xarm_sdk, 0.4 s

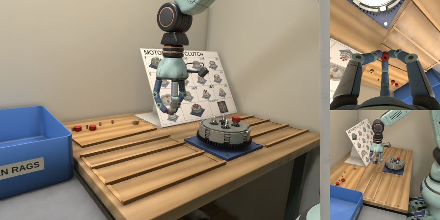R 387 142 93, 0 0 -100, -21 98 0, 16, tips 0 -16 146, 14 9 146, -14 8 146. Base. Camera -197 486 258, 85 -47 -24, -48 -88 4
arm.set_servo_cartesian([387.3, 141.6, 93.3, 179.7, 0.0, -167.6])
arm.set_gripper_position(97)
arm.move_thumb(0.0, -15.6, 146.2)
arm.move_index(14.0, 8.6, 146.1)
arm.move_middle(-14.0, 8.4, 145.8)
base.move(0.0, 0.0, 0.0)

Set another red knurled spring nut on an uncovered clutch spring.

arm.set_servo_cartesian([321.1, 69.3, 107.9, 179.9, -0.4, -120.1])
arm.set_gripper_position(9)
arm.move_thumb(0.0, -7.4, 143.0)
arm.move_index(4.0, 2.2, 140.9)
arm.move_middle(-4.2, 2.9, 140.7)
